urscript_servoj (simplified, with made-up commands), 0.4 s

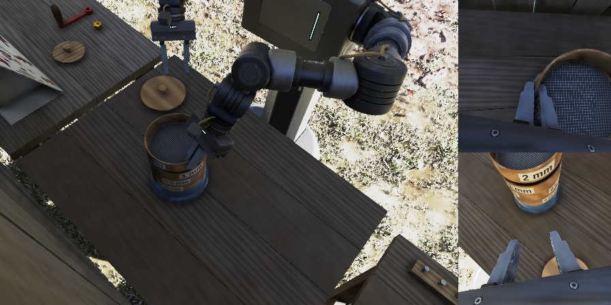R joints 116 39 -87 127 -69 4 -42, 497 -133 1059, 38 39 -84, 72 -70 0, 44. L joints 112 14 -102 83 -67 -3 -37, 677 74 1021, 50 -16 -85, -30 -95 0, 5. Torso joints 644. Camera 985 360 1763, -45 -27 -85, -61 79 7
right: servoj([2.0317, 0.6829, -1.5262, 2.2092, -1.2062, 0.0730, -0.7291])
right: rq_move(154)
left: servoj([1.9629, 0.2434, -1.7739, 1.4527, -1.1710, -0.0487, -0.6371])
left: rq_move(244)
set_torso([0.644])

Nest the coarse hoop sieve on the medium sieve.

left: servoj([1.9432, 0.2474, -1.7778, 1.4646, -1.1590, -0.0696, -0.6329])
left: rq_move(255)
